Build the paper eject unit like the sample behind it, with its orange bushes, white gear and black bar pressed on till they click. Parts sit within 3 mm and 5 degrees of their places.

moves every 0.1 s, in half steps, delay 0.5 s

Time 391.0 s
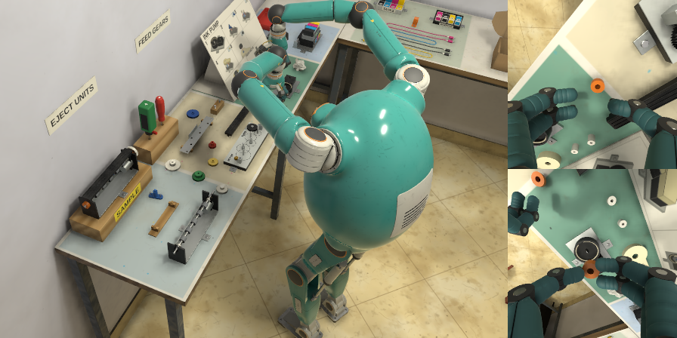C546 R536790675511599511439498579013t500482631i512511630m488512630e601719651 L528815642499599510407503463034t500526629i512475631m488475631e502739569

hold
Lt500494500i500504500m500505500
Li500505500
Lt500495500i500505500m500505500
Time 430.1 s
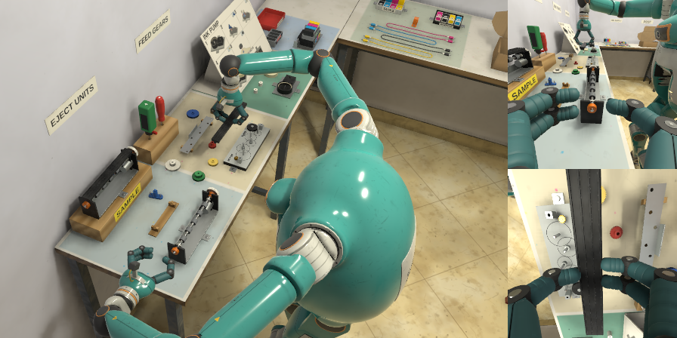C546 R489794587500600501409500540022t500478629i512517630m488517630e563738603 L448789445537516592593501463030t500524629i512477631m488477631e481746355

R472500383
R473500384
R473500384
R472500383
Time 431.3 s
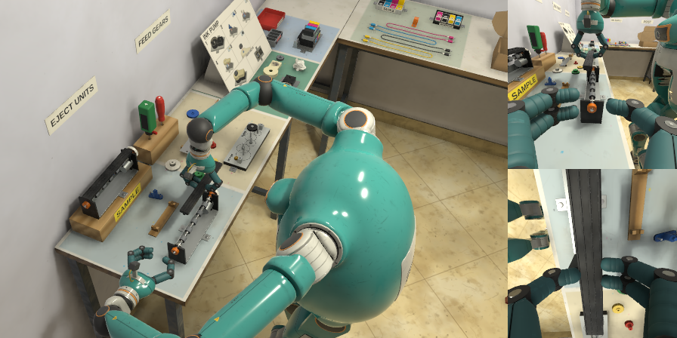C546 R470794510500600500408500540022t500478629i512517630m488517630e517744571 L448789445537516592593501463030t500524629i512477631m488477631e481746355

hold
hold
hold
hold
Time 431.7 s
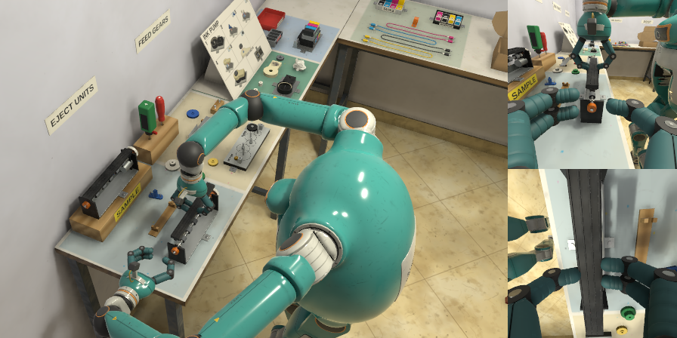C546 R466798491500600500408500539022t500478629i512517630m488517630e507746554 L448790445537515592593501463030t500524629i512477631m488477631e481746355

hold
R501508502503500501500
R501516502504498500500
R501516502
R498512501
R498514501
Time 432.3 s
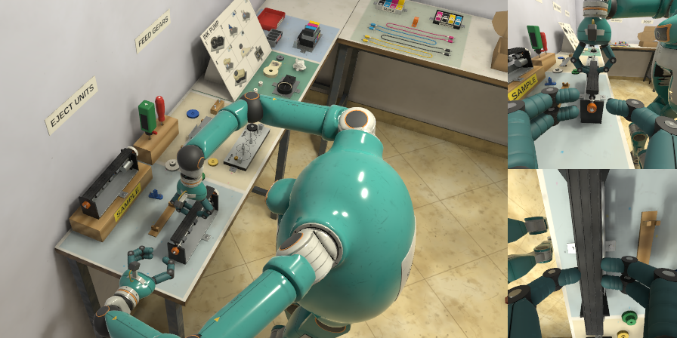C546 R466800491500600500408500539022t500478629i512517630m488517630e507747553 L448789445537516592593501463030t500524629i512477631m488477631e481746355

R500516500
hold
hold
hold
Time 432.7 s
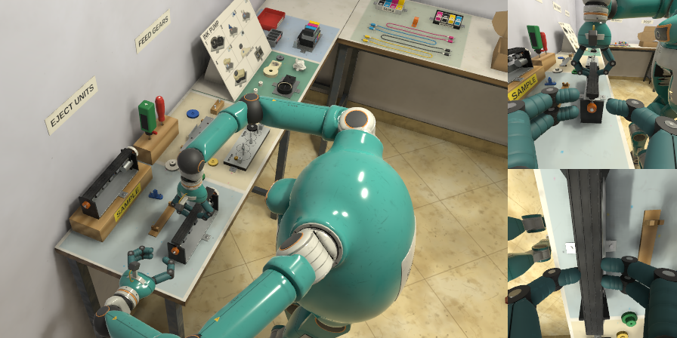C546 R466803491500600501408499538022t500478629i512517630m488517630e507748553 L448789445537516592593501463030t500524629i512477631m488477631e481746355

hold
hold
R500512500t500521488i500482490m500483490
R500520500t500521487m500482490
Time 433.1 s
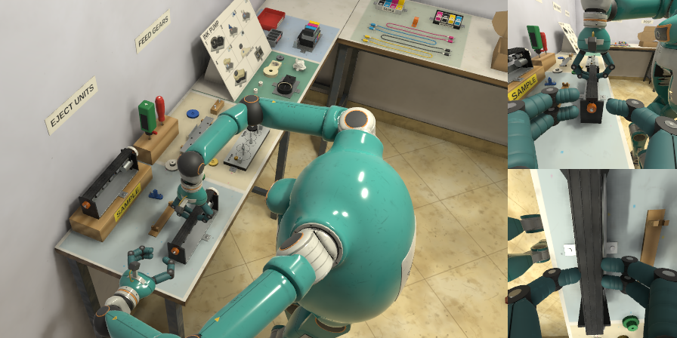C546 R466805491500600501408500538022t500478629i512517630m488517631e507750552 L448789445537516592593501463030t500524629i512477631m488477631e481746355

R501528502
R501536502
R499534503
hold
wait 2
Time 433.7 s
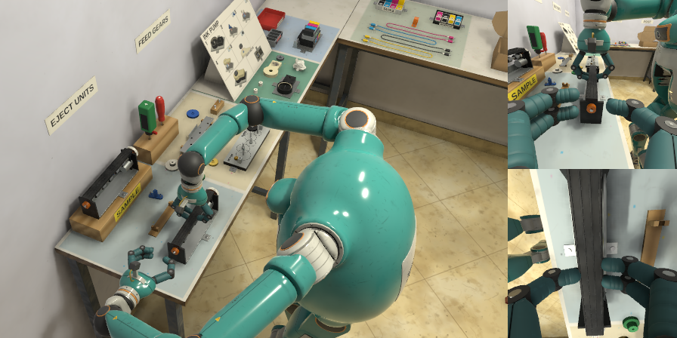C546 R466806491500600501408499538022t500478628i512517630m488517630e507750552 L448789445537516592593501463030t500524629i512477631m488477631e481746355

R501520502
R501510502
R500500500
R500490500
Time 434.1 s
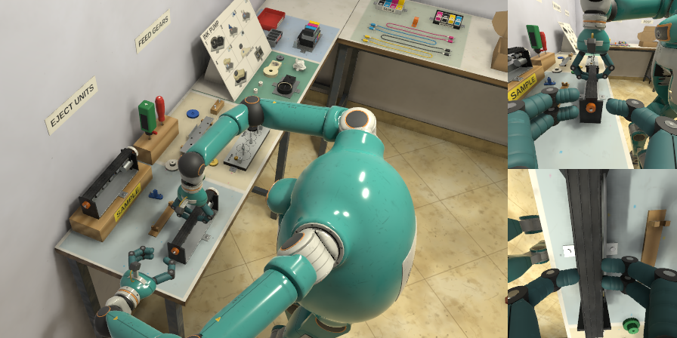C546 R466806491499600501408499538023t500477627i512517629m488517629e508751553 L448790445537516592593500463030t500524629i512477631m488477631e481746355

R500490500
hold
hold
hold
R500498500t500517490i500486492m500486492
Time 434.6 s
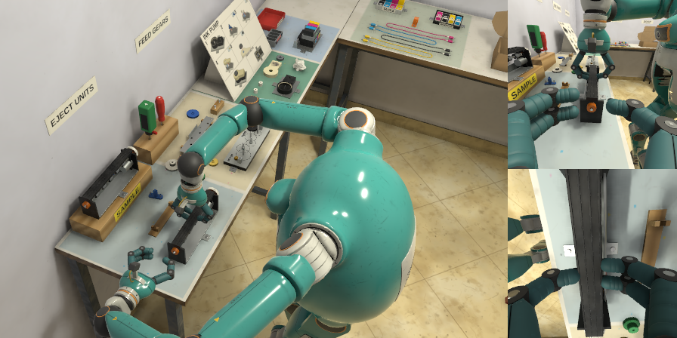C546 R466806491500600501408500538023t500478628i512517629m488517630e507750553 L448790445537516592593500463030t500524629i512477631m488477631e481746355

R500502500t500506497i500495498m500495498
Rt500499500i500501500m500501500
Rt500498500i500502500m500502500
Rt500497500i500503500m500503500
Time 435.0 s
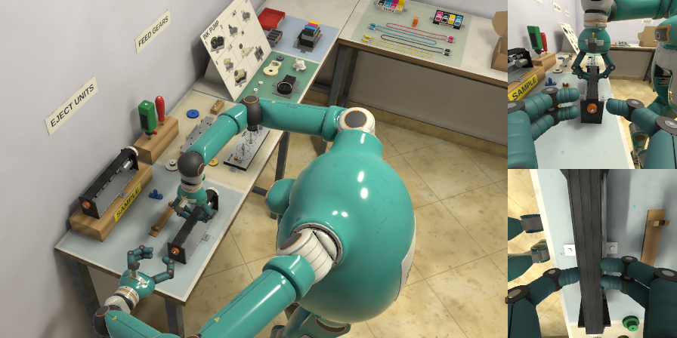C546 R466805491500600502408499538022t500478629i512517630m488517631e507750553 L447789445537516592593501463030t500524629i512477631m488477631e481746355

Rt500496500i500504500m500504500
Rt500492501i500509500m500509500
R501498502t500495500
R500476500t500499500
R500450500m500502499e496466500
R500432500e496454500
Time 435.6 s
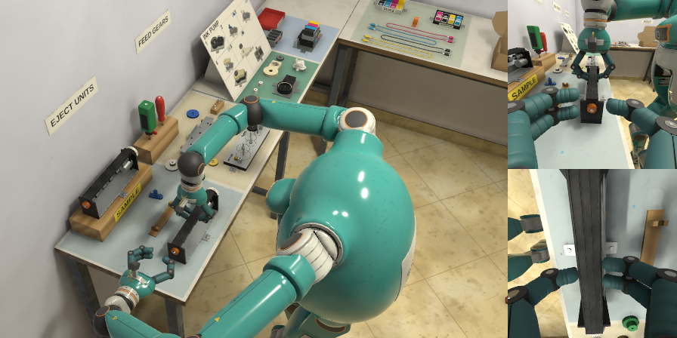C546 R466805491500600501408499538027t500476630i512519631m488519631e507750552 L448789445537516592593501463030t500524629i512477631m488477631e481746355

R500424500
R500412500
R498408501
R500440500
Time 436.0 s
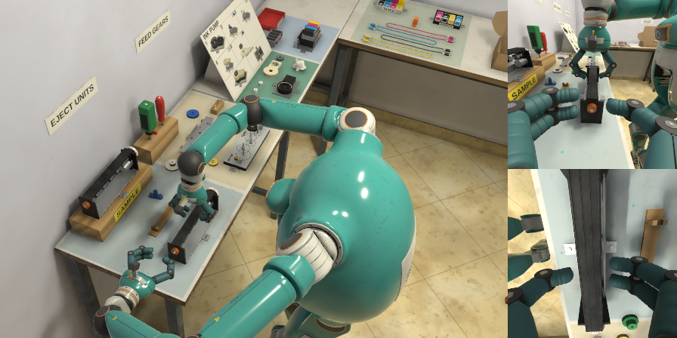C546 R466803491500600502408499538041t500470630i512527631m488527631e507749553 L448789445537516592593501463030t500524629i512477631m488477631e481746355

R500482500
hold
hold
hold
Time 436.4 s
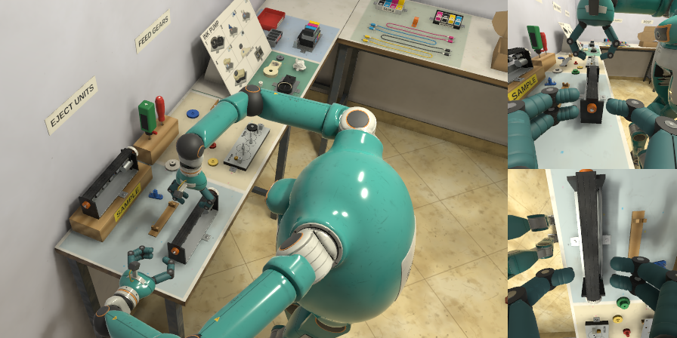C546 R466789491500600502408499538041t500471630i512528631m488528630e506739552 L448789445537515592593501463030t500524629i512477631m488477631e481746355

hold
hold
hold
hold
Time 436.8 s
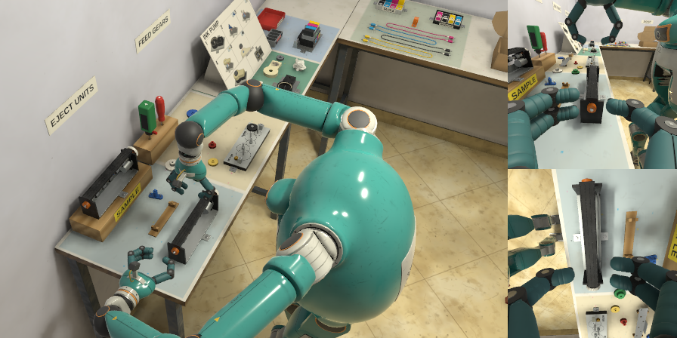C546 R466779491500600501408499538041t500471630i512528631m488528630e506735552 L448789445537516592593501463030t500524629i512477631m488477631e481746355

hold
hold
hold
hold
